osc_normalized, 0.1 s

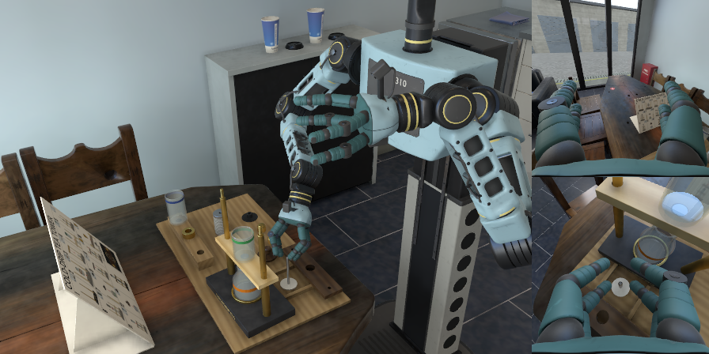R 403 -41 127, 55 41 -73, 59 -81 0, 26, tips 18 -21 131, 19 21 131, -19 21 131, -19 -21 131. L 518 271 645, 93 -37 -7, -37 -93 2, 112, tips 19 66 131, 19 -66 131, -19 -66 131, -19 66 131. Base. Camera 900 886 992, -38 -77 -51, -88 47 -6

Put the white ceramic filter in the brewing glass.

[0.003, 0.005, -0.013, 0.000, 0.000, 0.000, 0.54, 0.000, 0.000, 0.000, 0.000, 0.000, 0.000, 0.000, 0.000, 0.000, 0.000, 0.000, 0.000, 0.000, 0.000, 0.000, 0.000, 0.000, 0.000, -1.00, 0.000, 0.000, 0.000, 0.000, 0.000, 0.000, 0.000, 0.000, 0.000, 0.000, 0.000, 0.000, 0.000, 0.000, 0.000]
